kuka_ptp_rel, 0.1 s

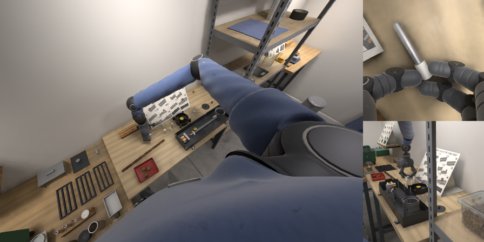R joints 76 16 -111 93 -66 -15 1, 663 26 843, -1 0 -100, -97 26 1, 0, tips 0 -13 157, 15 15 161, -15 3 156. Torso joints 922. Base. Head -24 55. Camera 125 -33 1727, 52 -23 -82, -41 -91 0

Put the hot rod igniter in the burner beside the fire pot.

PTP_REL {A1 0.00, A2 -0.05, A3 0.02, A4 -0.08, A5 -0.01, A6 0.03, A7 -0.03}
GRIP(0.0)
SET_index({index_x 0.0, index_y -1.7, index_z -1.5})
